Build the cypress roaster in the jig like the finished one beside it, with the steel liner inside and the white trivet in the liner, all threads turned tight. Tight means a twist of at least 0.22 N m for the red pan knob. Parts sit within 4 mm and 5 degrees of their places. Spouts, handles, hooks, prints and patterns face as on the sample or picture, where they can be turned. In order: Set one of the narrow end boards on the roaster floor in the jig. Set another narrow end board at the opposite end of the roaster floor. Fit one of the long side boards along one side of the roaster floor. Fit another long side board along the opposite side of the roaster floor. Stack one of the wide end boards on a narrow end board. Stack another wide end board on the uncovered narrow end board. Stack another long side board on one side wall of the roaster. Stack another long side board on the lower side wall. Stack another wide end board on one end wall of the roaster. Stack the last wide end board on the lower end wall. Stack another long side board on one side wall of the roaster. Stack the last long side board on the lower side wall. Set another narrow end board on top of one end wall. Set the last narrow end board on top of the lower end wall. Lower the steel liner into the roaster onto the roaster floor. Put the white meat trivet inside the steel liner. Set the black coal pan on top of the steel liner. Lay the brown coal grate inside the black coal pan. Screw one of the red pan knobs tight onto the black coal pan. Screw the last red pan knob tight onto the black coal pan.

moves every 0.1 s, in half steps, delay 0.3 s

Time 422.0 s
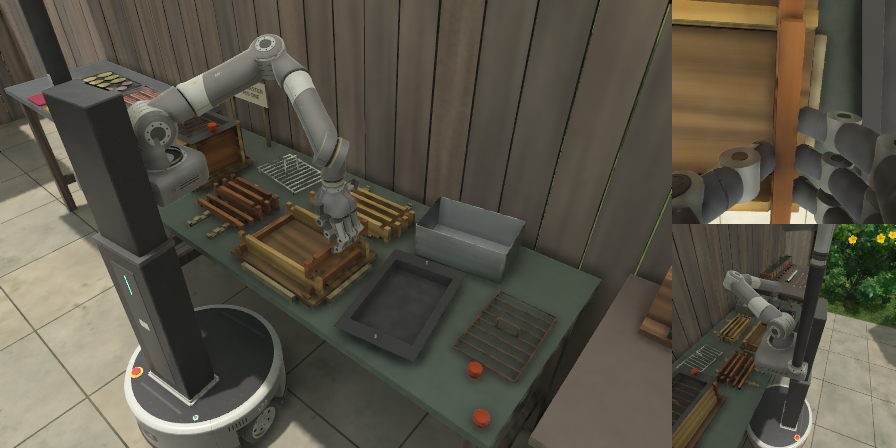C536 R492714522502600498574497433009t500483675i530516678m500516678r470516678e447610605

R499504503497500499500
R498508501496500497500
R498510501
R501510502
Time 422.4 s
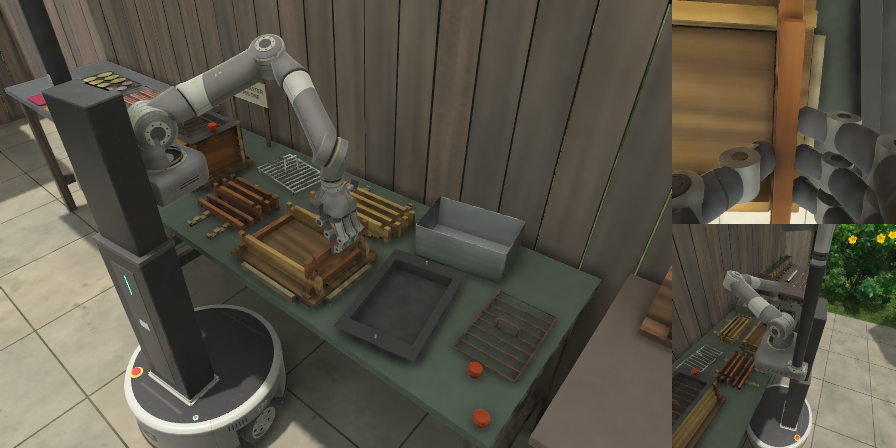C536 R492715523503600497574496433009t500483675i530516678m500516678r470516678e447610606

R500510500
R500508500
R500508500
R500510500
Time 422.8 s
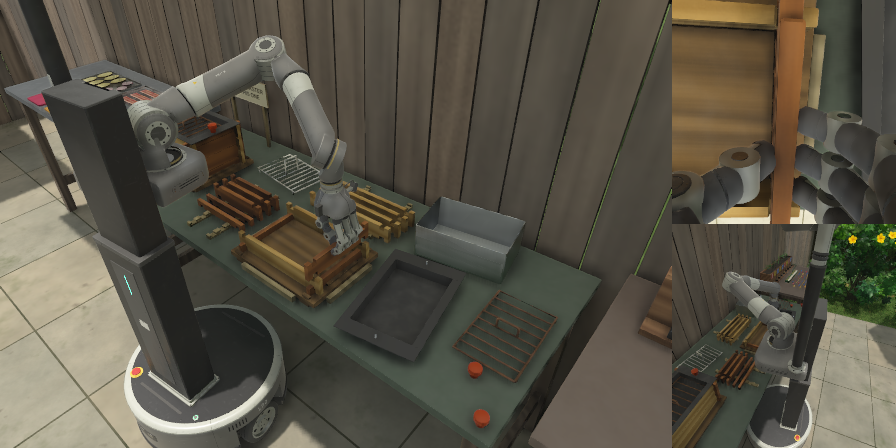C536 R492717523504600496574495433009t500483675i530516678m500516678r470516678e447612607

R498510501
R500508500
R500508500t500525488m500484493r500484493
R500508500
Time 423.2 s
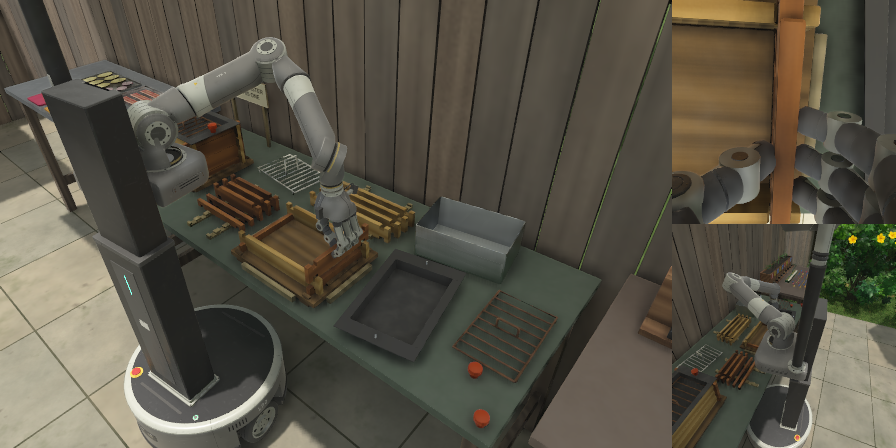C536 R492719523504600496574495433009t500483675i530516678m500516678r470516678e447613606

R500508500
R500508500
R500510500
R498510501
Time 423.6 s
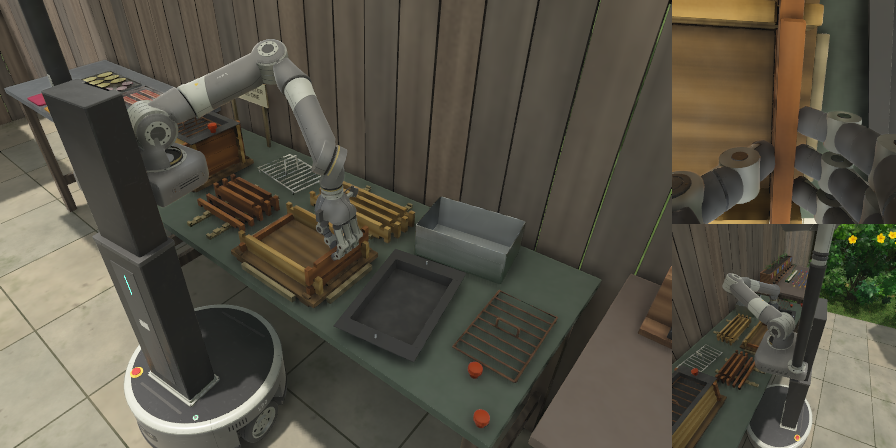C536 R492721523504600496574495433009t500483675i530516678m500515678r470515678e448614606

R498506501
hold
R500500500
hold
